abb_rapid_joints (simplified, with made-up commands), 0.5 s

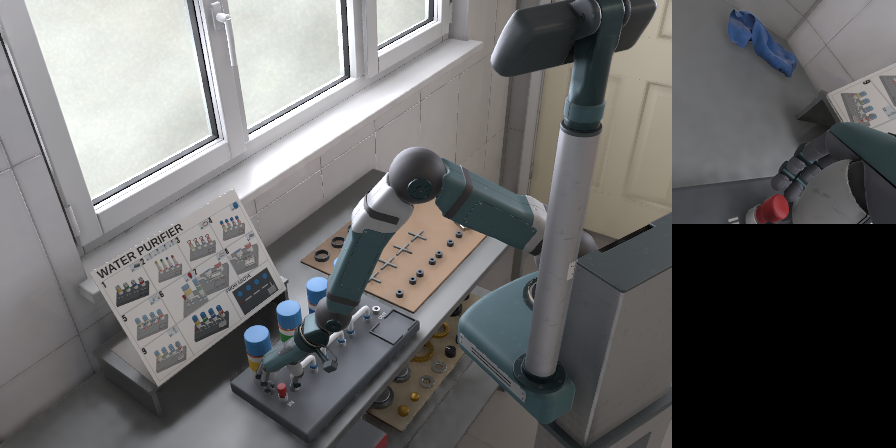R joints -59 49 109 -19 -3, 345 499 74, 6 4 -100, 48 87 6, 33, tips 15 23 125, 21 70 126, 4 71 125. Torso joints 695. Base. Camera -571 822 1166, 72 -39 -57, -51 -86 -6
MoveAbsJ [-58.9,49.4,108.8,-18.9,-2.9], v10, fine, tool0;
g_MoveTo 32.5;
Set_thumb [14.7,23.1,124.8];
Set_index [21.4,70.4,125.8];
Set_middle [3.6,70.8,125.3];
Set_torso [695.1];
Set_base [0.0,0.0,0.0];

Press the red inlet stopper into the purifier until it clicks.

MoveAbsJ [-58.8,44.9,111.8,-14.6,-0.5], v60, fine, tool0;
g_MoveTo 33.4;
Set_thumb [14.8,22.9,124.8];
Set_index [21.4,70.5,125.8];
Set_middle [3.6,70.9,125.2];
